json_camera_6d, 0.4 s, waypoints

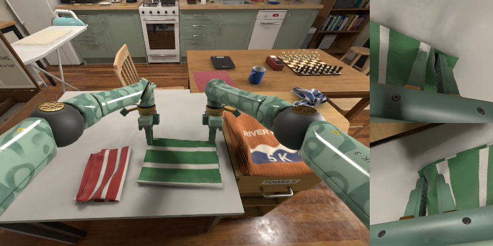R 114 72 637, -1 90 44, 0 44 -90, 15. L -147 71 635, -1 91 43, 0 -43 91, 16. Base. Head 0 46. Camera 1295, 0 -70 -72
{"right": {"position": [0.114, 0.072, 0.637], "rotation": [1.000, 0.011, 0.001, -0.004, 0.436, -0.900], "gripper": 0.015}, "left": {"position": [-0.147, 0.071, 0.635], "rotation": [-1.000, -0.006, -0.002, 0.001, -0.425, 0.905], "gripper": 0.016}, "base": [0.000, 0.000, 0.000], "head": [0.002, 0.800]}

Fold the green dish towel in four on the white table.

{"right": {"position": [0.114, 0.056, 0.645], "rotation": [1.000, 0.010, 0.000, -0.005, 0.572, -0.820], "gripper": 0.015}, "left": {"position": [-0.147, 0.053, 0.645], "rotation": [-1.000, -0.007, -0.005, 0.000, -0.571, 0.821], "gripper": 0.016}, "base": [0.000, 0.000, 0.000], "head": [0.002, 0.800]}
